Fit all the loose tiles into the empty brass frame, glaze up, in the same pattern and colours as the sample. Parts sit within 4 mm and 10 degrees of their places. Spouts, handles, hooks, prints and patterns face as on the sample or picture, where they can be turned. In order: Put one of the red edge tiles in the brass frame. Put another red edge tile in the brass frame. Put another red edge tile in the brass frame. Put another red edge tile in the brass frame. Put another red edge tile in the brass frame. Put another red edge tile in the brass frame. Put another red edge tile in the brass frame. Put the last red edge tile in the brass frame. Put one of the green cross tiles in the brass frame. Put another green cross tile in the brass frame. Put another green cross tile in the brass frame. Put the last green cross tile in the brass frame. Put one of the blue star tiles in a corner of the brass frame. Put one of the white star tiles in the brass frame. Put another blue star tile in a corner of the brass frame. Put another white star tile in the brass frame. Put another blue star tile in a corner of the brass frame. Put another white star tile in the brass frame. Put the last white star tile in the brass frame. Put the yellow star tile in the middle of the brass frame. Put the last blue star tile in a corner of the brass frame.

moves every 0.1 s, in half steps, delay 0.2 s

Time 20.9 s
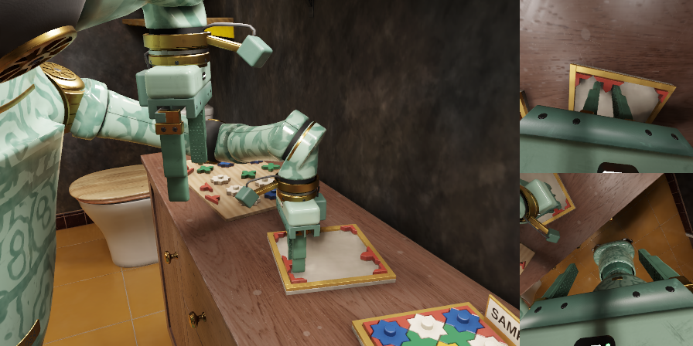C521 R480548364500600499496499400110e473496293 L514602401500600499485501599022e475564460

L493454508500496500500e507470512
L484460528500490500500
L473474548500484500500
L458486571498480501500
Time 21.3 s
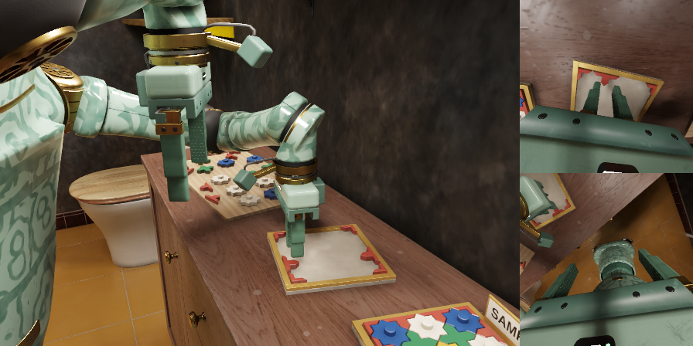C521 R480548364500600499496499400110e473496293 L513595402501600499483501599022e477560462

L450494585498480501500
L445498592501480502500e430492583
L444500595501478502500
L445500597501478502500
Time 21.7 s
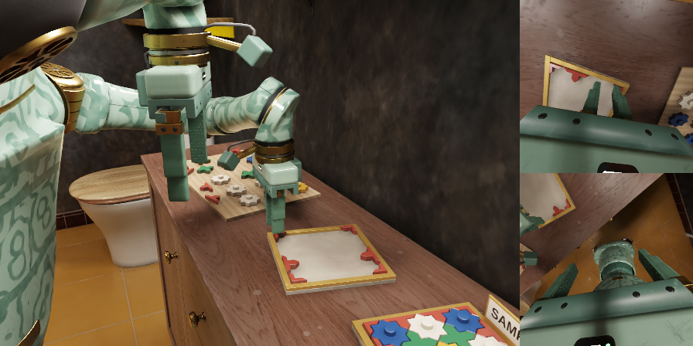C521 R480548364500600499496499400110e473496293 L503592421501600499467501594022e465555480

L444500598501480502500
L444500595500480500500
L444502595500478500500
L445506597501478502500
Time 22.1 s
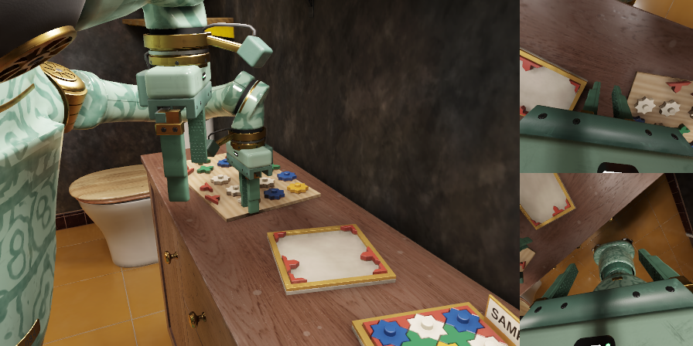C521 R480548364500600499496499400110e473496293 L492592441501600499453501588022e445550496

L444508595501480502500
L449510588500480500500
L457510576500480500500
L466510557500482500500
